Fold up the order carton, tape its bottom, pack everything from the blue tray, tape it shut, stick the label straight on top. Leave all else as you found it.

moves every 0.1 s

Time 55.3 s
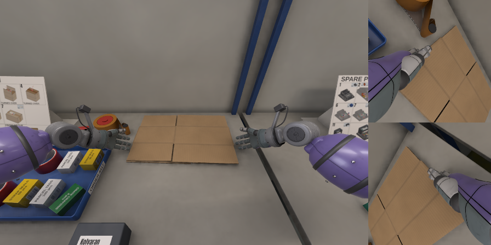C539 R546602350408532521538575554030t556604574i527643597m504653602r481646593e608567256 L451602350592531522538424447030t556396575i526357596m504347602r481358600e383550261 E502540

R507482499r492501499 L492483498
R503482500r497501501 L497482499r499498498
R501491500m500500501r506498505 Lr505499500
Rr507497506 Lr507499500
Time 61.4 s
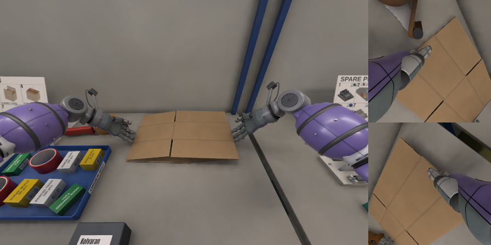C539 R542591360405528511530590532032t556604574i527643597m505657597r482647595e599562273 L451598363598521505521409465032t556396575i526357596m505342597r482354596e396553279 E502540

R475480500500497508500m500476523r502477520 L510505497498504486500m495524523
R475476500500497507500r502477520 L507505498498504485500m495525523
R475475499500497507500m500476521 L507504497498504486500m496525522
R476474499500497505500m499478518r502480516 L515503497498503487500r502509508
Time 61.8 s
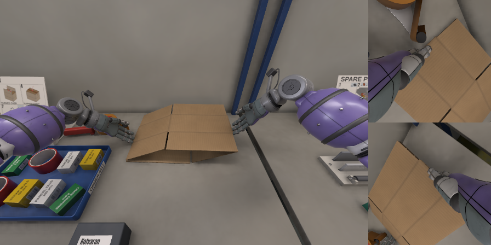C539 R539581360407533512536588532028t556604574i527643597m506650606r483638604e600558275 L448598363599516505517408464030t556396575i526357596m505347603r483359602e397554278 E502540

R477471499499498503500m498481516 L525502497498502488500m495523519
R481472500499498502500r501485510 L537502497r501507506
R494472501500500499500m499490506r500501500 L534500499499500492500m499512507r499495495
R497476499500500497500m499495503r500506496 L537499497499500493500m499508504r499490490
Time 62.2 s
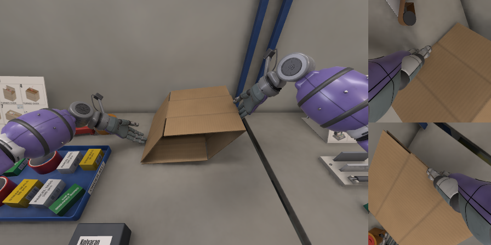C539 R535569359408538512540586532023t558602575i527644597m504637617r484628612e598552279 L461599362599509504510407466022t556396575i526357596m500363616r483363605e398557278 E502540

R498479499499500497500t499501499m500497502r500507495 L540499497499500494500m500506503
R501484500499500498500t499501499m500498501r500507495 L541499498499500494500m500501501r499495495
R505487500500500499500t498501500m501501499r499509492 L538499499499500494500m501498499e510505507
R504492500t499501500m500503498r499508493 L524500498m501497498r499498498
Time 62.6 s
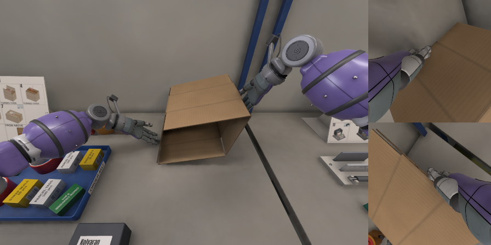C539 R536562359411543512545584531023t556604574i527644597m504640614r483638605e598547281 L475598362600504505505406466023t556396575i526357596m501360614r483356599e402558281 E502540

Rt498501500m501502499r499507493 L511501498500501497500m502497498
R498500500t499500501m501502499r499505494 Lm502496497r499498498
Rt501499501m501503497 Lm503496497
Rm501504496 Lm503495495
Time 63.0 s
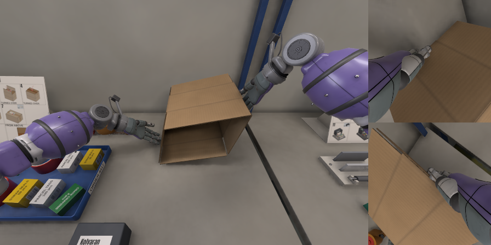C539 R536562359410542512544584532025t556604574i527644597m505644611r482644598e598547281 L476597362600503505504406466025t555396575i526357596m504355611r483355598e403559281 E502540

R501503500m500509491 L505502499m502495495r499500499
R505512500499499500500t499500501m500508492 L517501498m501495495r498501500
R509522499 L528501496500499499500m500496496r498499498
R509526499500498500500m500502498 L533500494m499496497
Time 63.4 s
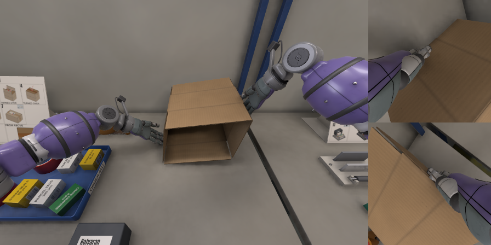C539 R539568359410543511544584531029t556604574i527644597m505653603r482645597e599548279 L484597361600503506505406466029t555396575i526357596m507349604r482356598e404559282 E502540

R504523499t500499501 L530500493500499498500m498498498r500499500
R489515500 L518501494501499498500r500499500
R476508500t499500501 L505502495503499497500m497500500r501501501
R469506500t499501500r500500501 L495502494505499492500m497500500r500502502
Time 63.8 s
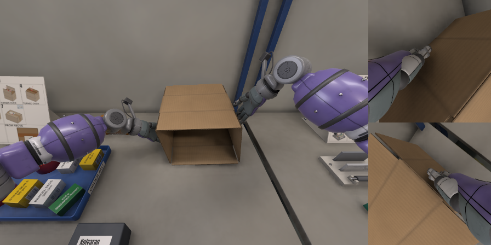C539 R534574359410543510544584532031t556603575i527644596m505655600r482645596e598552279 L489597359600500508503407462030t555396575i526357596m506346602r482356598e404560282 E502540

R468508500t499501499 L490503493506499487500m497499499r500501501
R473510500 L484504494506498482500r500499499
R476511501 L479505495504498478500i500501501m497500499r500499498
R477512501m500496504r501497502 L477506497502499475500m497499498
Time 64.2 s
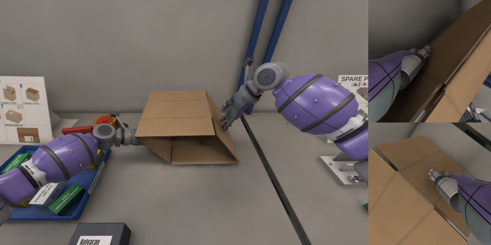C539 R523578359410543510544584532031t555604574i527644597m504656599r482646597e593554282 L482598357596475510481412456030t556396574i526356596m505347603r483357600e403571273 E502540

R480512500m500496505r501497503 L478506498501500476500i500501502r499498497
R487508500m500495505r500499501 L487504499501500485500m497500498
Rm500496505 Li501501502r499497497
L500500499i501501501m498501500
